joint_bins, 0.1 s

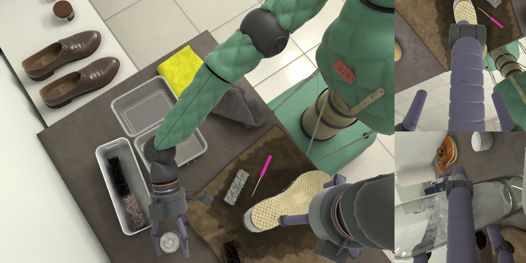R joints 4 91 11 24 65 48 -57, 788 69 827, 39 83 -39, 30 -52 -80, 72. L joints -9 24 8 91 -23 62 20, 547 158 1107, 0 0 -100, 0 -100 0, 102. Torso joints 271. Camera 722 55 1706, -16 -22 -96, -82 57 0

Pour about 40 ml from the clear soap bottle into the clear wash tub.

128 128 128 128 128 128 128 133 128 128 128 128 128 128 128 255 128
